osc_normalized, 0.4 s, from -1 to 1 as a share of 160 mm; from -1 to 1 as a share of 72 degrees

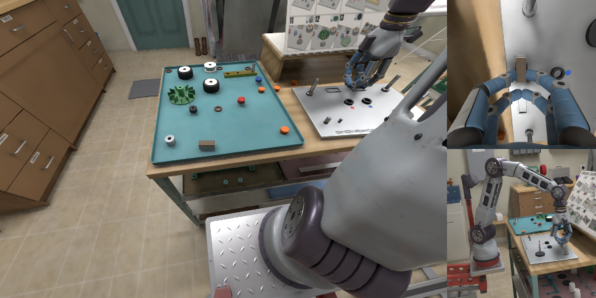R 716 -333 39, -2 -8 -100, -100 8 1, 10, tips 18 -13 146, 18 14 147, -18 6 143, -18 -6 143. Base. Camera 318 179 317, 57 -9 -81, -16 -99 0

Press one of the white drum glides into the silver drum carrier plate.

[-0.002, -0.001, -0.073, 0.000, 0.000, 0.000, 1.00, 0.000, 0.000, 0.000, 0.000, 0.000, 0.000, 0.000, 0.000, 0.000, 0.000, 0.000, 0.000, 0.000, 0.000, 0.000]
